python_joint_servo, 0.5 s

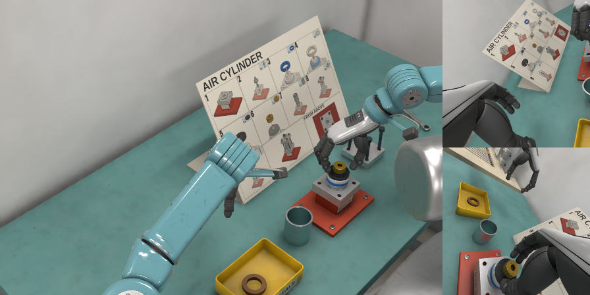R joints 130 47 -100 114 102 -54 10, 513 -103 127, 0 0 -100, 53 85 0, 40, tips 15 20 124, 24 75 125, 7 74 125. L joints 116 54 -72 120 79 -86 50, 526 189 172, 0 0 -100, -96 28 0, 57, tips 15 -10 124, 21 -83 126, 4 -83 125. Torso joints 151. Base. Camera -159 616 1005, 64 -40 -66, -52 -85 0
right.servo_j([2.268, 0.816, -1.750, 1.986, 1.777, -0.937, 0.168])
right.gripper.move(0.040)
right.move_thumb(0.015, 0.020, 0.124)
right.move_index(0.024, 0.075, 0.125)
right.move_middle(0.007, 0.074, 0.125)
left.servo_j([2.019, 0.944, -1.253, 2.101, 1.382, -1.496, 0.872])
left.gripper.move(0.057)
left.move_thumb(0.015, -0.010, 0.124)
left.move_index(0.021, -0.083, 0.126)
left.move_middle(0.004, -0.083, 0.125)
torso.move(0.151)
base.move(0.000, 0.000, 0.000)

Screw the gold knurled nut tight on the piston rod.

right.servo_j([2.015, 0.582, -1.496, 1.462, 2.277, -1.482, -1.145])
right.gripper.move(0.029)
right.move_thumb(0.016, 0.027, 0.124)
right.move_index(0.024, 0.068, 0.125)
right.move_middle(0.007, 0.069, 0.125)
left.gripper.move(0.058)
